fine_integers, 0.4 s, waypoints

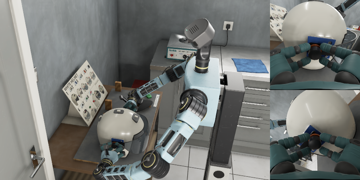R 448 -111 139, -1 100 0, 63 1 -78, 18, tips 19 -17 109, 19 17 109, -19 17 109, -19 -17 109. L 447 153 140, 0 -100 0, -99 0 12, 18, tips 19 17 109, 19 -17 109, -19 -17 109, -19 17 109. Base. Camera 99 1280 1189, 18 -84 -52, -98 -21 1
44757,-11129,13947,-14998,-5445,-5237,1842,1858,-1734,10928,1857,1728,10901,-1857,1728,10924,-1857,-1722,10881,44668,15261,14009,12646,-11217,11164,1798,1859,1749,10904,1857,-1669,10896,-1857,-1717,10895,-1857,1715,10888,0,0,0

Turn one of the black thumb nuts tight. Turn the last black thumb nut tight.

44817,-11151,13920,-14976,-5672,-5467,1152,1858,-1234,10928,1857,1228,10901,-1857,1228,10924,-1857,-1222,10881,44667,15304,13979,12658,-11238,11160,1113,1859,1249,10904,1857,-1169,10896,-1857,-1217,10895,-1857,1215,10888,0,1,5
